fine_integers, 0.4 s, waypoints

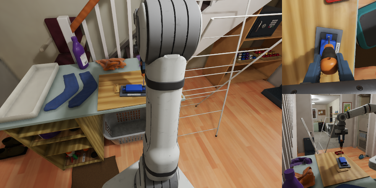R 487 -221 199, -2 -1 -100, -95 31 1, 27. Camera -8 106 567, 60 -38 -70, -53 -85 0
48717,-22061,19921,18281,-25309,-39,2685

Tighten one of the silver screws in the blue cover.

48352,-22005,19898,27301,-15230,-84,1751
